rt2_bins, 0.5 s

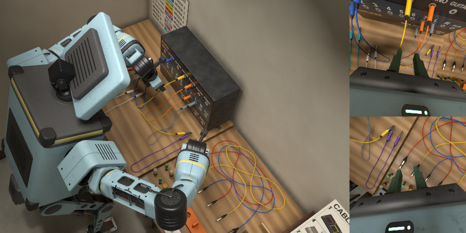R 474 -306 174, 26 27 -93, 70 -71 -1, 30. L 511 36 246, 43 -1 -90, -3 -100 -1, 30. Base. Camera -11 -792 1519, 32 43 -84, 84 -53 5

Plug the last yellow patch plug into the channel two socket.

0 128 128 128 128 128 128 186 65 80 81 129 158 103 186 128 128 128
